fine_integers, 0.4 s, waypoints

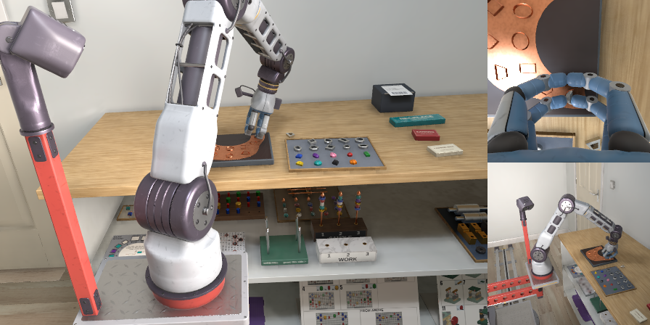R 804 -157 31, 0 32 -95, 100 2 0, 0, tips 18 -8 130, 18 5 130, -18 11 131, -18 -11 131. Base. Camera -352 -149 518, 89 2 -45, -1 -100 -5
80397,-15745,3105,-20251,-20582,-3388,0,1842,-820,13008,1842,475,12994,-1842,1078,13102,-1842,-1076,13103,0,0,0

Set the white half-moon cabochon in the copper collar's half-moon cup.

80416,-15776,2814,-20250,-20585,-3391,0,1842,-628,12913,1842,254,12834,-1842,708,12841,-1842,-685,12926,2,17,0
